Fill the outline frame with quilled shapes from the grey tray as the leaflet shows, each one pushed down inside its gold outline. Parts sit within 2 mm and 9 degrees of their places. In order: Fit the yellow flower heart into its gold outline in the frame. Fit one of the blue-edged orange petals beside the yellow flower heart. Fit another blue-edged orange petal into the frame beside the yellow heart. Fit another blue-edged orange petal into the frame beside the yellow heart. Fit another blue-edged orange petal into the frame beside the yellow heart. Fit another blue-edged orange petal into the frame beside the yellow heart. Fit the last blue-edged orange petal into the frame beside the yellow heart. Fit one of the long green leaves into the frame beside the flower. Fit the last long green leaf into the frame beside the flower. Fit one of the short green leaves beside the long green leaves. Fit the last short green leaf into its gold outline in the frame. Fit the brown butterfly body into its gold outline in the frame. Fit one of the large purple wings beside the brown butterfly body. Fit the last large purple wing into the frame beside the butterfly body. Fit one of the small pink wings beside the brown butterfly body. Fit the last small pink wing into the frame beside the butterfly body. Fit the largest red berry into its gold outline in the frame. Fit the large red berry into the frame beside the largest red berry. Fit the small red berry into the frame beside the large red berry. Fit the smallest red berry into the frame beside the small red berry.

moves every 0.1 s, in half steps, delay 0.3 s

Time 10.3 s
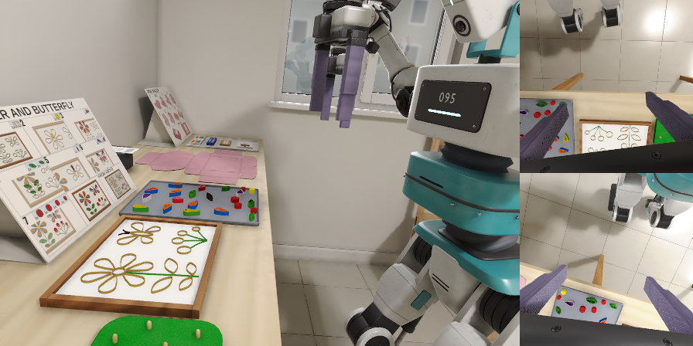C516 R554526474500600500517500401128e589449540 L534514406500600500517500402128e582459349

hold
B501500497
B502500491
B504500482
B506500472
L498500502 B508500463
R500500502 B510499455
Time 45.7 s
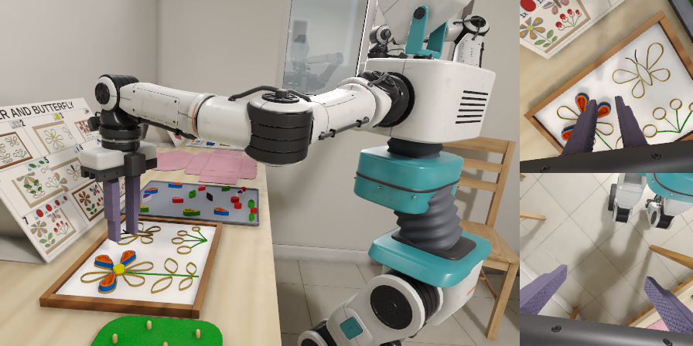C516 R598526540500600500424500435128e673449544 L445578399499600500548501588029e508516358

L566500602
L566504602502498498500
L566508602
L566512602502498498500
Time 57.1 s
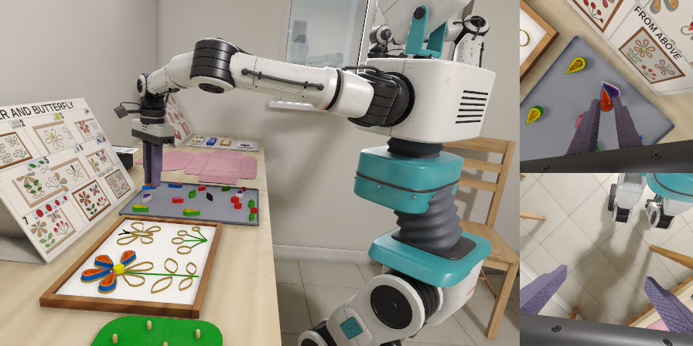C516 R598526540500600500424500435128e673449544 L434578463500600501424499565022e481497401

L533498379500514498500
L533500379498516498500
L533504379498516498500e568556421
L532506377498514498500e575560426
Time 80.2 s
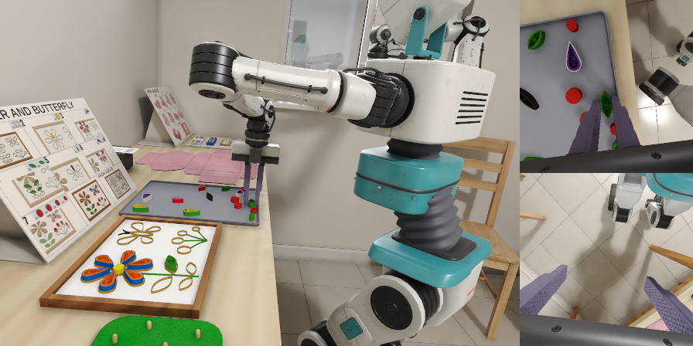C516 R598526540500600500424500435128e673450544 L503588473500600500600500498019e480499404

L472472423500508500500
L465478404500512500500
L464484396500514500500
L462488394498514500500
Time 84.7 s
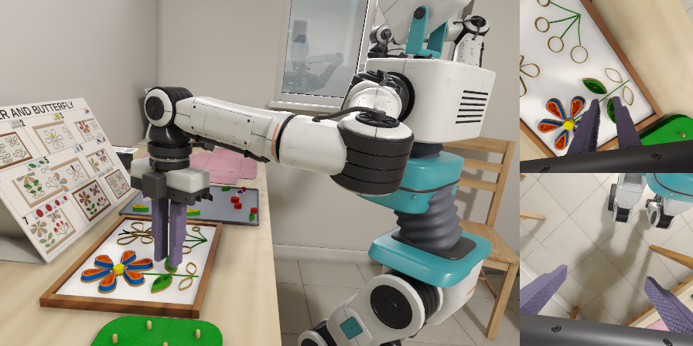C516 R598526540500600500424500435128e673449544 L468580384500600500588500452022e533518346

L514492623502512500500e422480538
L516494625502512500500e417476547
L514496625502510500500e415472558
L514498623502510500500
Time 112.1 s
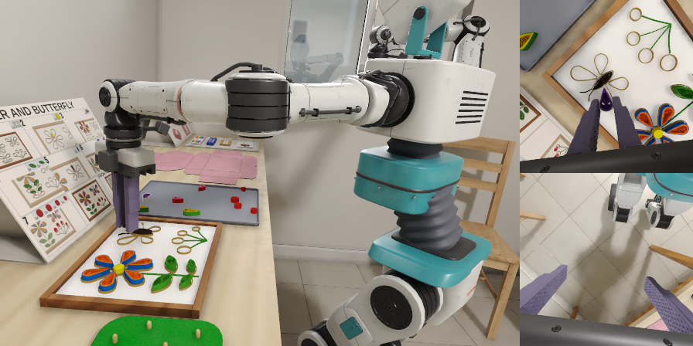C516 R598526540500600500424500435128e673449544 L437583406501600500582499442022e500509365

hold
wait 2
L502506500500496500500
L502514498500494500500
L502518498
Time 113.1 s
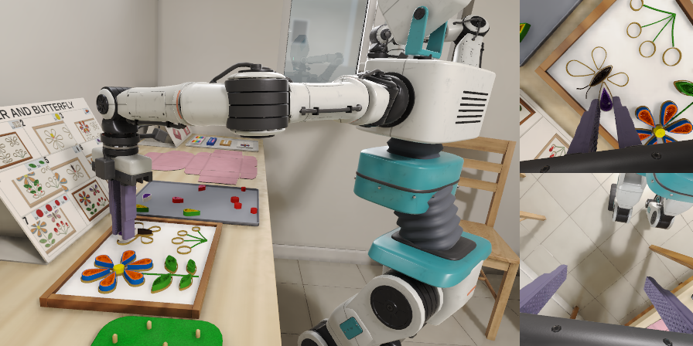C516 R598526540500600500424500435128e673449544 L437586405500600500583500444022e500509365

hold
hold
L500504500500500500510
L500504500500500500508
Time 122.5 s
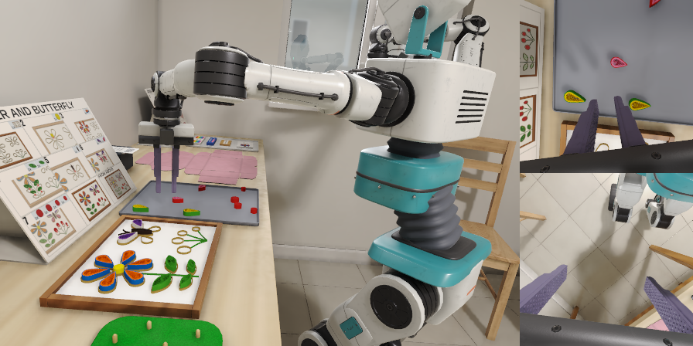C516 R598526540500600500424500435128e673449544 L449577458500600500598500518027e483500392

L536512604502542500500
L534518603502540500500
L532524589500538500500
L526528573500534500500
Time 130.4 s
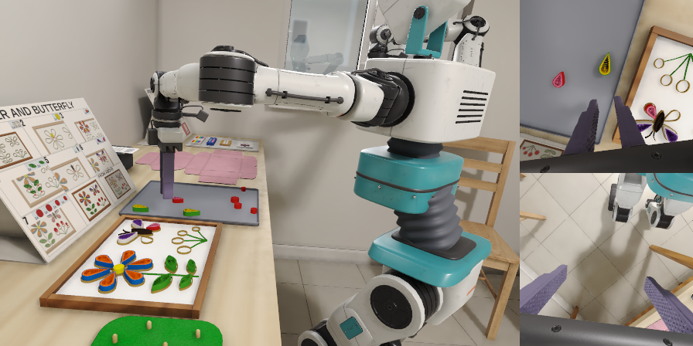C516 R598526540500600500424500435128e673449544 L449577450500600500532499405027e485501388

L500530544502534500500
L499526524502522502500
L499514508502510502500
L500504500
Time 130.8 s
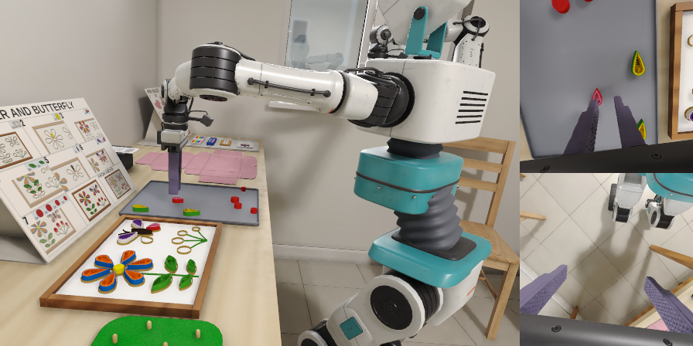C516 R598526540500600500424500435128e673450544 L449583467501600499497499400027e481501402

hold
hold
L500510500500500500500
L500520498500500500490
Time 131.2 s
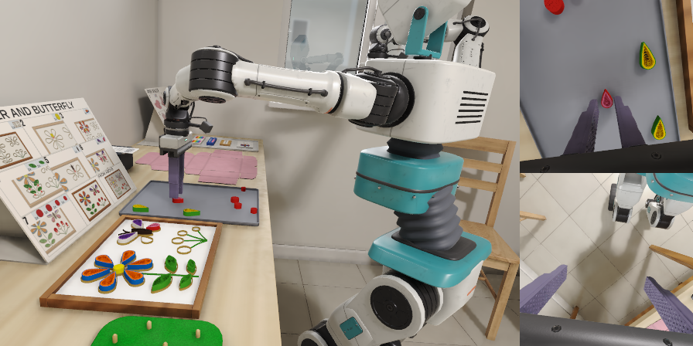C516 R598526540500600500424500435128e673450544 L449586469500600500490500400027e480501403

L500516498
hold
L500500500
hold
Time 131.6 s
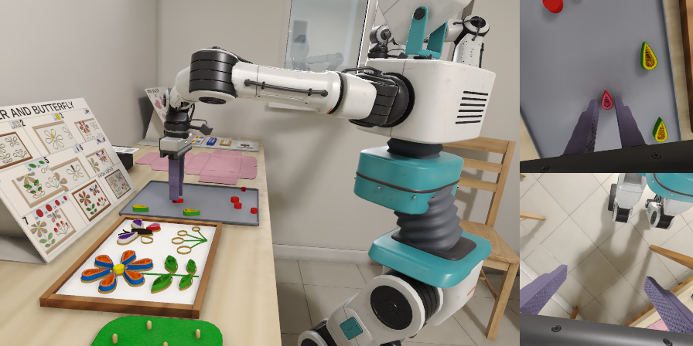C516 R598526540500600500424500435128e673450544 L449589469500600500490500400027e480502403

hold
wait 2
L500484500
L500470498500498500500
L500468488500486500500
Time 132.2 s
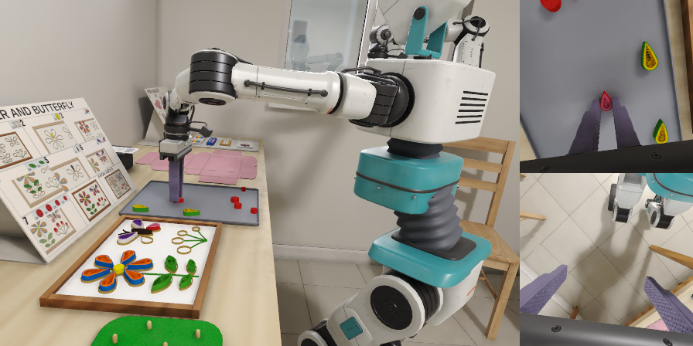C516 R598526540500600500424500435128e673450544 L449589469500600500490500400019e480502403

L501472476500472500500
L499474458500452500500
L499476444500434500500
L500480436500428498500
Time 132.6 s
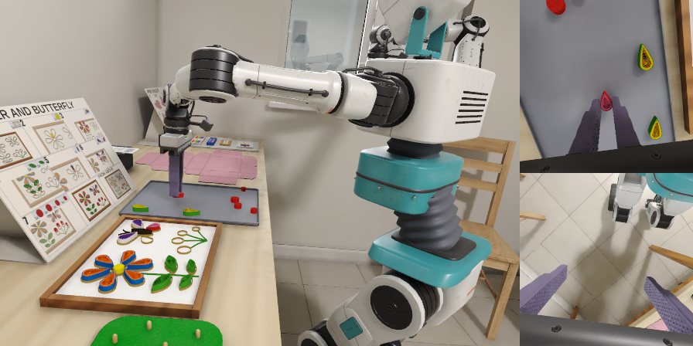C516 R598526540500600500424500435128e673450544 L449583467500600500498500400019e481501400

L499486434500428498500
L499492434498426500500
L499494434498426500500
L499496434500428500500
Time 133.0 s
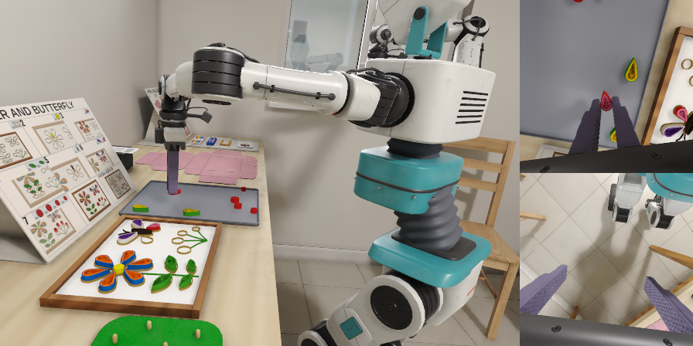C516 R598526540500600500424500435128e673450544 L449578455500600501546501411019e485502387

L501498433500428498500
L499500434500426498500
L499502434498426500500
L499504434498428500500
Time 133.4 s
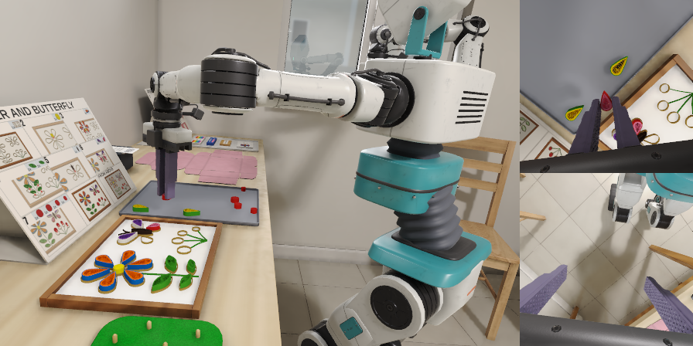C516 R598526540500600500424500435128e673450544 L449577440500600500586500449019e491505376

L499506434500428500500
L499510434500428500500e536518465
L500514436500428500495e534520467
L501516443500432500500e525516477
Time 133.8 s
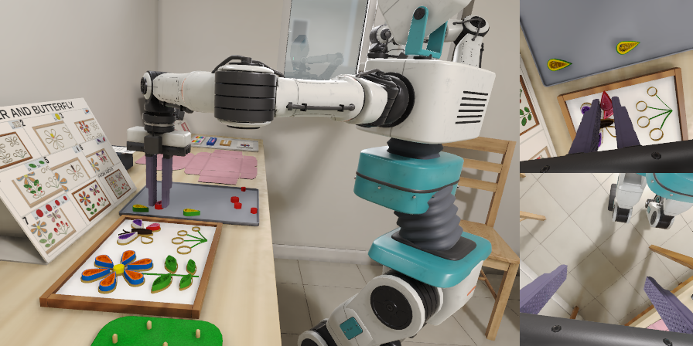C516 R598526540500600500424500435128e673450544 L449577425500600500600500504019e499508367

L500518454498440500500e522510481
L500516468498454500500e515508488
L500512482500470500500
L499508492500484500500
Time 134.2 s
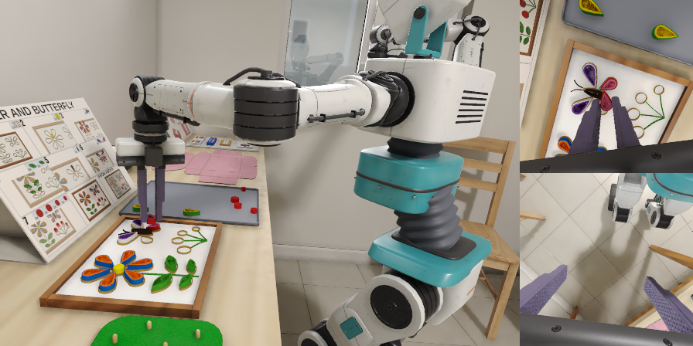C516 R598526540500600500424500435128e673449544 L449581411500600500584500554019e505511361

hold
hold
hold
L500506500500504500500
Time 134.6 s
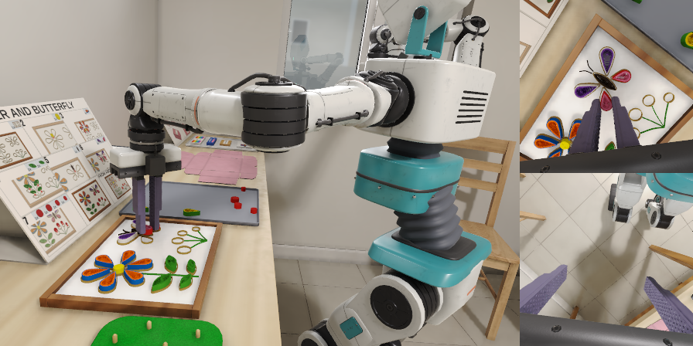C516 R598526540500600500424500435128e673449544 L448583408500600500571500570019e506512360

L500514498
L500518498500502500500
L500516500
L500512500
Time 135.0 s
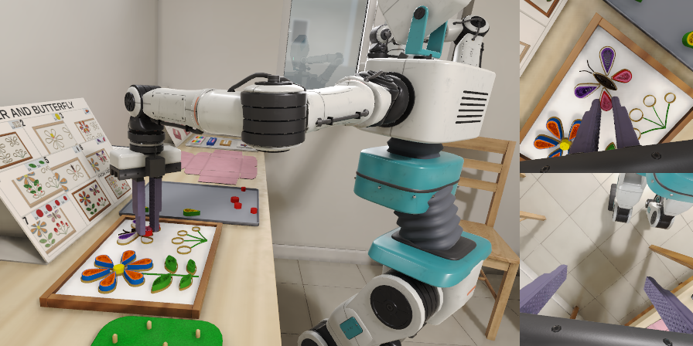C516 R598526540500600500424500435128e673449544 L448584408500600500572500569019e506512360

L500512500
hold
hold
hold
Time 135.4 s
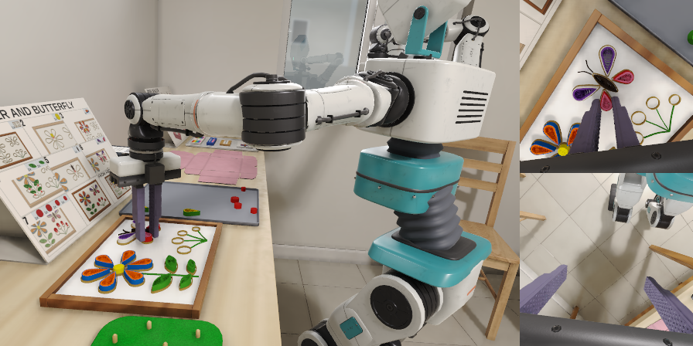C516 R598526540500600500424500435128e673449544 L448588408500600500573500569019e506512360

L500502500500500500510
L500502500500500500508
hold
hold
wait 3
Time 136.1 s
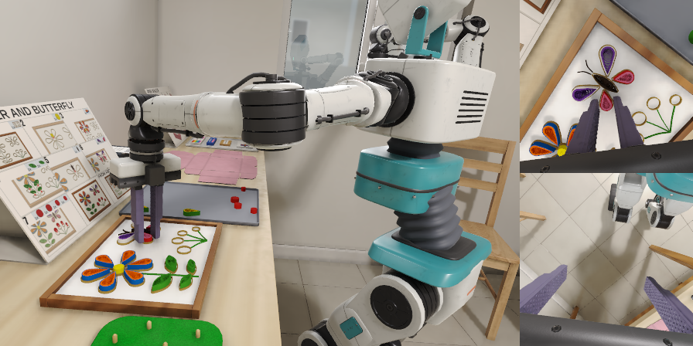C516 R598526540500600500424500435128e673449544 L448588408500600500573500569029e506512360

hold
L500484500
L503470504500502500505
L515466522
L528468547
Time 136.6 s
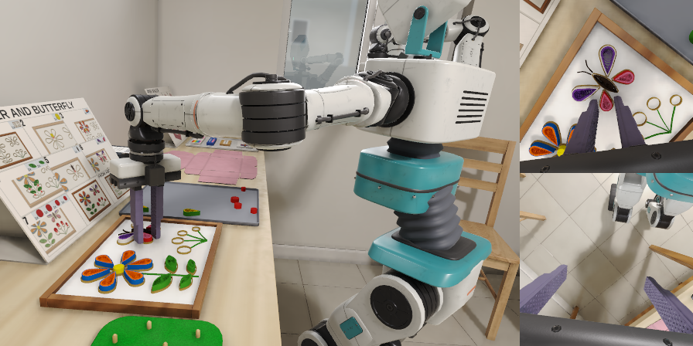C516 R598526540500600500424500435128e673449544 L448586408500600500573500569027e506512360

L542472573
L552478590500502500500
L557484599
L559492599502502498500
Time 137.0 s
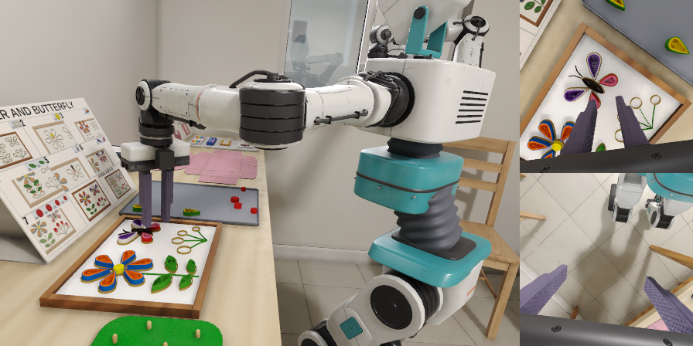C516 R598526540500600500424500435128e673449544 L454579417500600500573500568032e504510361

L559496599502502498500
L558498601
L560502601500502498500e453474571
Re500498502 L560508601502504500500e454470579
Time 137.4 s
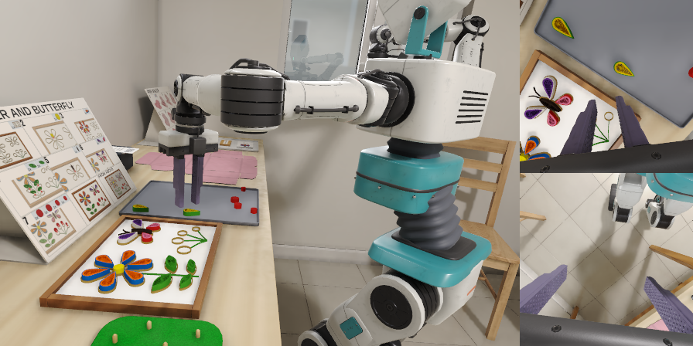C516 R598526540500600500424500435128e673449544 L467577439500600500574500567032e496507370

L557512599e459472584
L557518595502502500500
L549524584
L541526569502502498500
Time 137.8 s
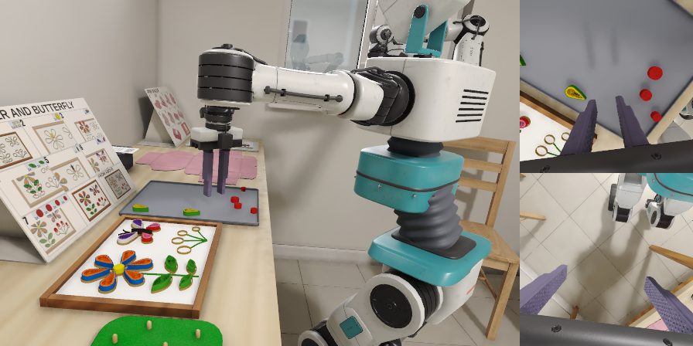C516 R598527540500600500424500435128e673449544 L480579462499600500576501565032e485501388

L529526549
L516524528
L506514511
L501504504
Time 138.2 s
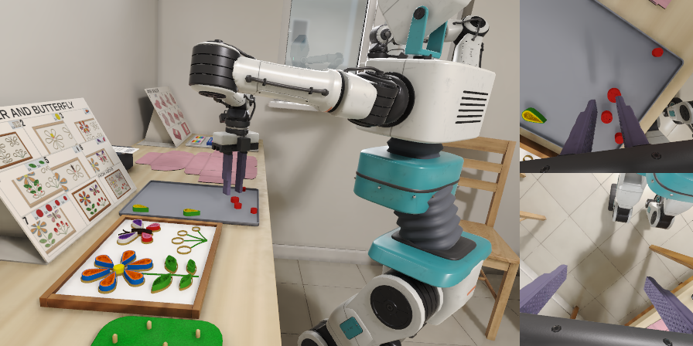C516 R598526540500600500424500435128e673449544 L490584477500600500576500564032e480499405

hold
hold
L500510498
L499520496500500500490
L498516498
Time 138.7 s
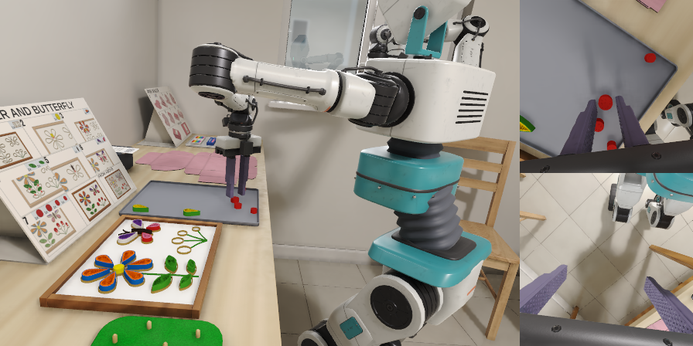C516 R598526540500600500424500435128e673450544 L491586479500600500576500564032e480500407

hold
L500500500
hold
hold
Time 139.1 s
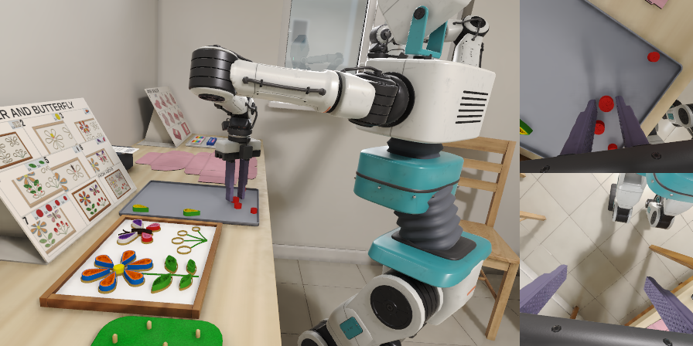C516 R598526540500600500424500435128e673450544 L490589479500600500576500564024e480501407

hold
L500486500
L499470496
L495464478500502500500
L488466453500504500500
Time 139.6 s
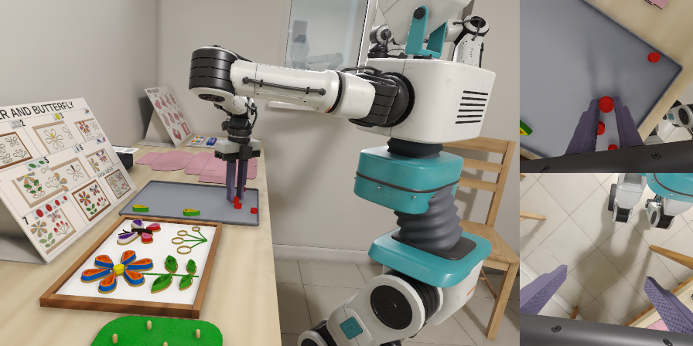C516 R598526540500600500424500435128e673450544 L490589478500600500576500564024e480500406

L478468424500506500500
L473474403498506500500
L472482395498506500500
L472490393500508500500
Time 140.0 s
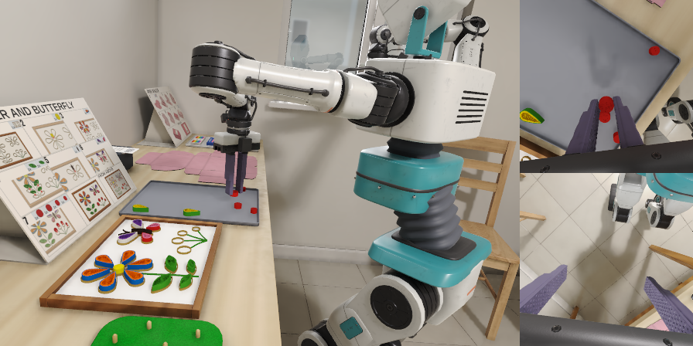C516 R598526540500600500424500435128e673450544 L488581471500600501578499563024e483500394

L470494391500508500500
L470498391498506500500
L472500391498506500500e573540428
L472504391498508500500
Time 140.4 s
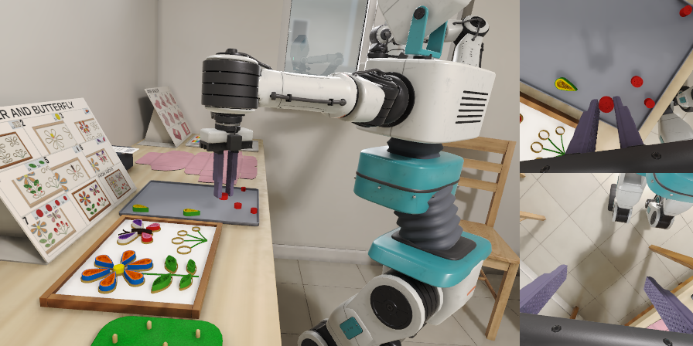C516 R598526540500600500424500435128e673450544 L482577448500600501581499558024e496507370

L472510391498508500500
L470512393496506501495
L474516407498506500500e555520471
L478520422498506500500e544516478
